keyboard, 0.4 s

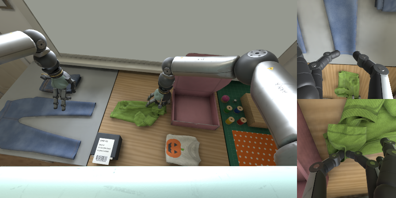R 72 713 417, -6 100 1, -98 -6 16, 0, tips 0 -12 143, 23 78 145, 0 5 143, -23 77 145. L -424 607 420, -2 100 -6, 20 6 98, 28, tips 0 23 145, 23 -100 131, 0 -22 147, -23 -102 129. Base. Head 0 57. Camera 749, 0 84 54, 100 0 0

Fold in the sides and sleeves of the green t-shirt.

R> a1 f1 s4 L> x1 thumb 0 -1 0
